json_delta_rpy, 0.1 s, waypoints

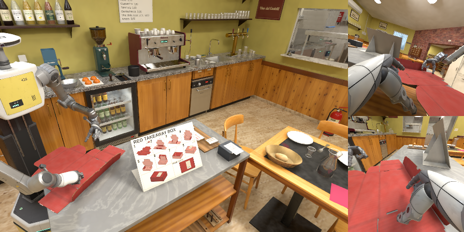R 594 -121 840, -41 32 -85, 58 81 2, 53, tips 11 3 134, 17 98 135, 6 47 80, -11 43 71. L 392 204 846, 19 -88 -44, -92 0 -39, 73, tips 9 11 133, 16 -111 135, 7 -47 80, -11 -44 71. Base. Camera 1434 -615 1723, -36 79 -49, 90 43 3

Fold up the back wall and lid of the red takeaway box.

{"right": {"position": {"x": 8.5, "y": -21.0, "z": -14.3}, "rotation": {"roll": 2.3, "pitch": 8.6, "yaw": -9.8}, "thumb": {"thumb_x": 0.1, "thumb_y": -0.1, "thumb_z": 0.0}, "index": {"index_x": 0.0, "index_y": 0.2, "index_z": 0.0}, "middle": {"middle_x": 0.0, "middle_y": 0.2, "middle_z": -0.3}, "ring": {"ring_x": 0.0, "ring_y": 0.2, "ring_z": -0.1}}, "left": {"position": {"x": -77.2, "y": 0.5, "z": -31.0}, "rotation": {"roll": -16.2, "pitch": -3.3, "yaw": 4.4}, "thumb": {"thumb_x": 0.2, "thumb_y": -0.9, "thumb_z": 0.4}, "index": {"index_x": 0.0, "index_y": -1.2, "index_z": -0.1}, "middle": {"middle_x": -0.1, "middle_y": 0.5, "middle_z": 0.5}, "ring": {"ring_x": -0.1, "ring_y": 0.1, "ring_z": 0.4}}, "base": {"forward": 0.1, "left": -0.4, "turn_left": 0.0}}
